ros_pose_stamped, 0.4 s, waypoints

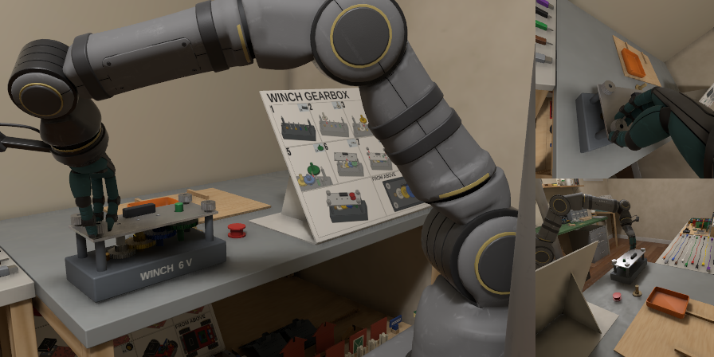R 446 269 101, 0 0 -100, 66 -75 0, 15, tips 13 25 105, 21 53 105, 5 53 105. Base. Camera -160 508 290, 73 -65 -20, -67 -75 -1
pose: {position: {x: 0.4462, y: 0.2686, z: 0.1012}, orientation: {x: -0.935, y: -0.354, z: 0.000, w: 0.001}}
gripper: {position: 0.0154}
thumb: {thumb_x: 0.0133, thumb_y: 0.0251, thumb_z: 0.1050}
index: {index_x: 0.0205, index_y: 0.0531, index_z: 0.1051}
middle: {middle_x: 0.0047, middle_y: 0.0533, middle_z: 0.1054}
base: {forward: 0.0000, left: 0.0000, turn_left: 0.000}

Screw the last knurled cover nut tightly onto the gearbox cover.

pose: {position: {x: 0.4457, y: 0.2671, z: 0.1020}, orientation: {x: -0.688, y: -0.726, z: 0.003, w: 0.002}}
gripper: {position: 0.0217}
thumb: {thumb_x: 0.0130, thumb_y: 0.0223, thumb_z: 0.1043}
index: {index_x: 0.0206, index_y: 0.0575, index_z: 0.1051}
middle: {middle_x: 0.0047, middle_y: 0.0572, middle_z: 0.1052}
base: {forward: 0.0000, left: 0.0001, turn_left: 0.000}
